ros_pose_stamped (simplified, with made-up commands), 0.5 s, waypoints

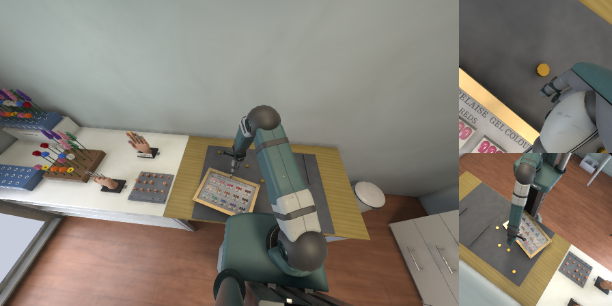R 464 201 88, -58 16 -80, 77 -21 -60, 72, tips 15 -12 123, 15 106 124, 6 44 75. Base. Camera 11 181 967, 56 6 -83, 11 -99 0
pose: {position: {x: 0.4637, y: 0.2014, z: 0.0883}, orientation: {x: -0.754, y: -0.575, z: 0.193, w: 0.252}}
gripper: {position: 0.0719}
thumb: {thumb_x: 0.0148, thumb_y: -0.0121, thumb_z: 0.1229}
index: {index_x: 0.0150, index_y: 0.1056, index_z: 0.1237}
middle: {middle_x: 0.0061, middle_y: 0.0440, middle_z: 0.0749}
base: {forward: 0.0000, left: 0.0000, turn_left: 0.000}

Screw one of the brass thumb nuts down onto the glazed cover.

pose: {position: {x: 0.4896, y: 0.1999, z: 0.0888}, orientation: {x: -0.658, y: -0.720, z: 0.139, w: 0.170}}
gripper: {position: 0.0425}
thumb: {thumb_x: 0.0149, thumb_y: 0.0085, thumb_z: 0.1241}
index: {index_x: 0.0150, index_y: 0.0833, index_z: 0.1254}
middle: {middle_x: 0.0061, middle_y: 0.0440, middle_z: 0.0748}
base: {forward: -0.0001, left: 0.0000, turn_left: 0.000}
